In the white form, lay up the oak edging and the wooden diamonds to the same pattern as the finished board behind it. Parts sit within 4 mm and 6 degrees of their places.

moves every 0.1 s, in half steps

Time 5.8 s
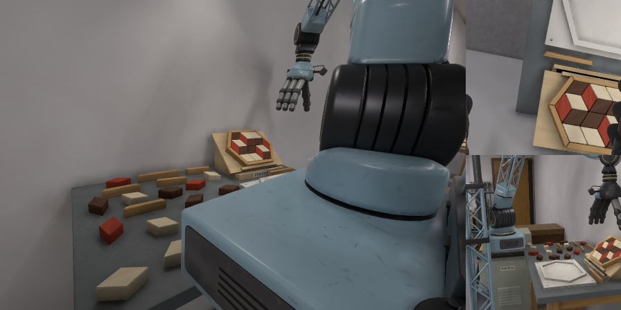C514 R567496486500600499429499430152t500408676i530590678m500590678r470590678e568385377

hold
B496500500
B485500500
B470500500
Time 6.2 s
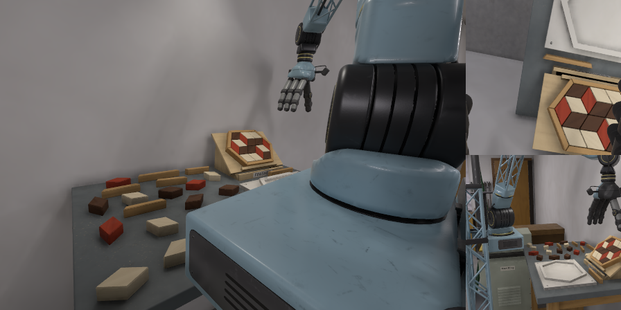C514 R569496483500600499429499430152t500408676i530590678m500590678r470590678e570385375

B457500500
B448500500
B442500500
B441500500
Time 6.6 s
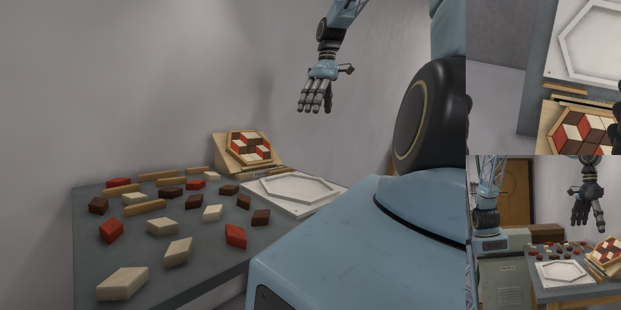C514 R586496466500600499429499430152t500408676i530590678m500590678r470590678e585385360

B444500500
B452500500
B463500500
B476500500
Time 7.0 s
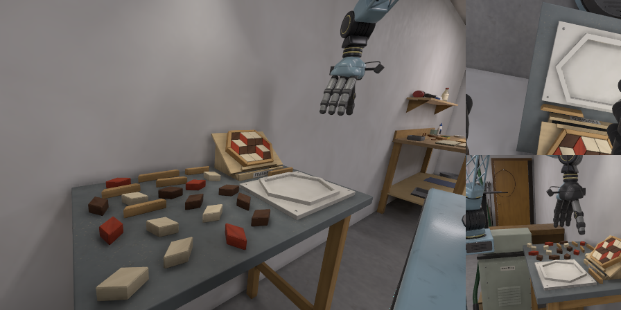C514 R600496452499600500429499430152t500408676i530590678m500590678r470590678e600385345

hold
hold
hold
hold
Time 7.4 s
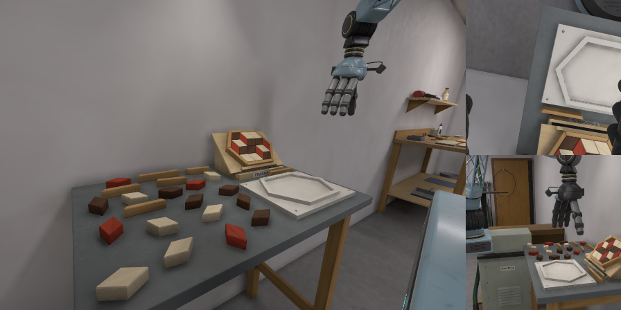C514 R600496452500600499429499430152t500408676i530590678m500590678r470590678e601385343

hold
Ri500503499r500503499
Ri500513494r500513494
Ri500520490r500520490
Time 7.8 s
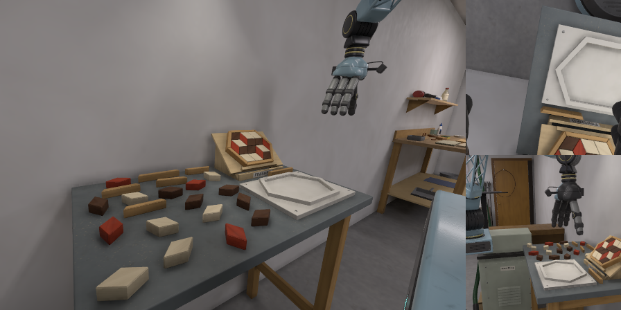C514 R600496451500600499429499430152t500408676i530598675m500590678r470598675e601385343

Ri500528483r500528483
Ri500521485r500521485
Ri500511491r500511491
Ri500505496r500505496
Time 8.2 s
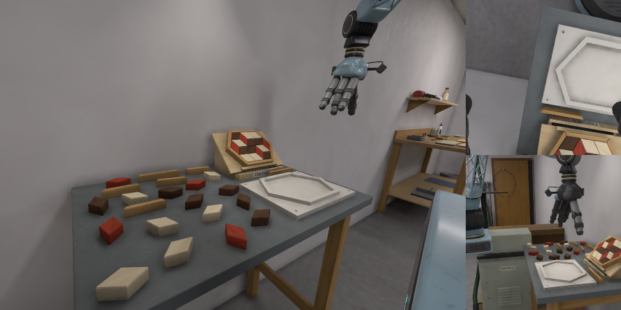C514 R600496452500600499429499430152t500407676i530618663m500590678r470618663e601385343

hold
R498500500i500507494r500507494
R494502499t500504500m500497500
R489504495500504500500t500507500m500493500
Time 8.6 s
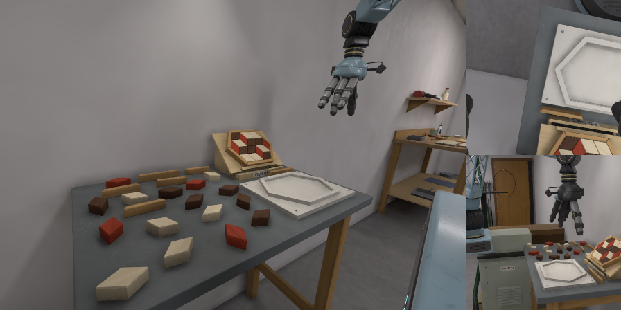C514 R599496451500600499429499430152t500410676i530624658m500588678r470624658e601385343

R478508489500508500500t500510500m500490500
R463512481500512500500t500510499m500490499
R443518474500518500500t500510499m500490499
R422526465500522500500t500508500m500490500
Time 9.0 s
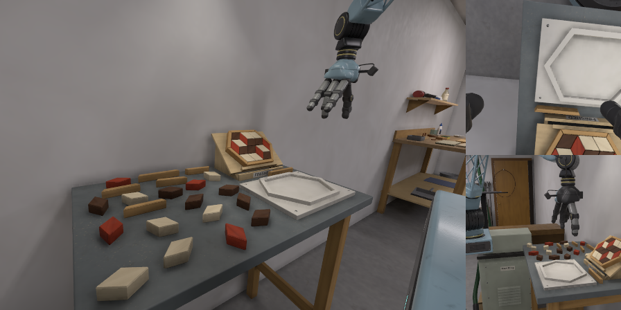C514 R590500447500600499421499439129t500422676i530625657m500574678r470625657e598384341

R407532457500528500500t500507500m500490500
R399536451500532500500t500506500m500489500
R393536450500532500500t500507500m500489500
R391538449500532502500t500507500m500489500
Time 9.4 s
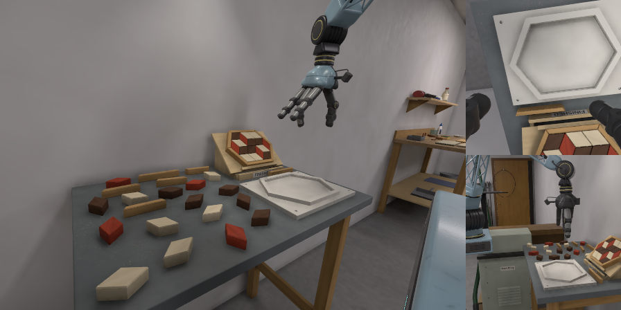C514 R567508436500600500409500459109t500429676i530625657m500561678r470625657e589381338

R391538449500534502500t500508500m500489500
R393538450500534502500t500508500m500488500
R391538449500532502500t500509499m500488497
R391538447500532502500t500509500m500488492
